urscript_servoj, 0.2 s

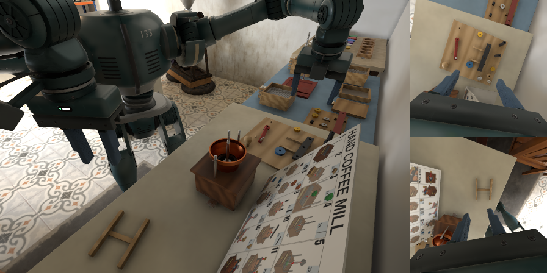R joints 108 27 -89 83 -75 102 87, 496 -118 273, 0 -1 -100, -50 -86 1, 40. L joints 131 57 -127 86 104 -101 -36, 457 420 247, -13 18 -98, 85 53 -1, 84. Torso joints 355. Base. Camera 804 -62 512, -72 32 -62, 42 91 -2
servoj([1.8813, 0.4738, -1.5472, 1.4417, -1.3152, 1.7742, 1.5236]) # right
rq_move(163) # right
servoj([2.2777, 0.9867, -2.2106, 1.4931, 1.8173, -1.7644, -0.6355]) # left
rq_move(61) # left
set_torso([0.355])
set_base([0.000, 0.000, 0.0000])

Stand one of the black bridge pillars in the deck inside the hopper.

servoj([1.8800, 0.4735, -1.5480, 1.4420, -1.3162, 1.7731, 1.5236]) # right
servoj([2.2370, 1.0761, -2.2239, 1.3699, 1.7946, -1.7115, -0.5928]) # left
rq_move(70) # left
set_torso([0.356])
